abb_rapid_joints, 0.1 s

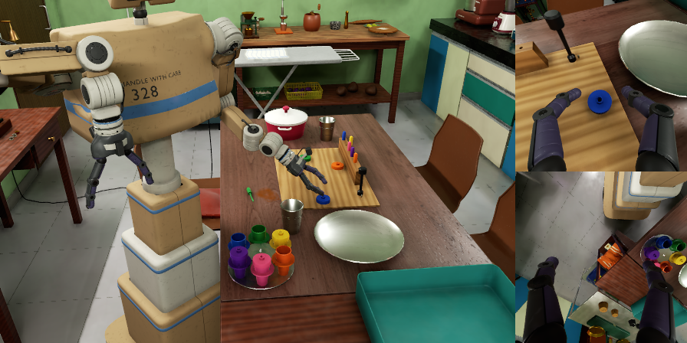R joints 116 43 -101 128 -84 19 85, 309 -269 361, 0 0 -100, 0 100 0, 126, tips 0 -74 146, 0 74 147. L joints -30 10 1 103 24 -28 110, 305 459 70, 66 42 -62, 54 -84 0, 62, tips 0 40 146, 0 -39 146. Torso joints 615. Base. Camera 1178 -628 882, -65 59 -48, 68 74 -2
T_ROB_R: MoveAbsJ [116.2,43.2,-101.0,128.4,-83.7,19.1,84.5], vmax, fine, tool0;
T_ROB_R: g_MoveTo 126.1;
T_ROB_R: Set_thumb [0.0,-74.4,146.1];
T_ROB_R: Set_index [0.0,73.6,146.7];
T_ROB_L: MoveAbsJ [-29.6,9.7,1.4,102.7,23.9,-27.7,109.7], vmax, fine, tool0;
T_ROB_L: g_MoveTo 61.7;
T_ROB_L: Set_thumb [0.0,39.6,146.3];
T_ROB_L: Set_index [0.0,-38.7,146.1];
Set_torso [615.0];
Set_base [0.0,0.0,0.0];

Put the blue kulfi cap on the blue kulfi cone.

T_ROB_R: MoveAbsJ [116.2,43.1,-101.1,128.3,-83.7,19.1,84.4], vmax, fine, tool0;
T_ROB_L: MoveAbsJ [-29.4,10.2,1.9,100.3,22.7,-25.9,111.2], vmax, fine, tool0;
T_ROB_L: g_MoveTo 62.5;
T_ROB_L: Set_index [0.0,-39.0,146.2];
